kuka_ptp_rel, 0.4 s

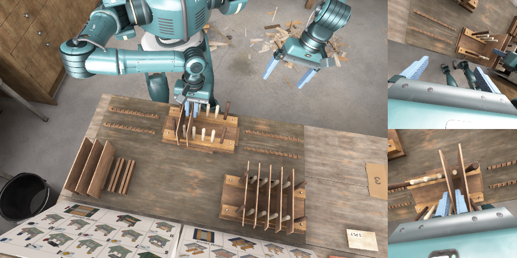R joints 111 24 -102 107 -87 86 -69, 440 -73 147, 22 -12 -97, -49 -87 0, 16. L joints 126 49 -108 90 -55 83 -163, 489 211 275, 9 -33 -94, -39 -88 27, 110. Torso joints 364. Base. Camera 841 -198 874, -42 14 -90, 32 95 0

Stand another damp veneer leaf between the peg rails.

R: PTP_REL {A1 4.23, A2 1.02, A3 3.94, A4 -2.46, A5 5.12, A6 4.87, A7 -3.65}
R: GRIP(25.9)
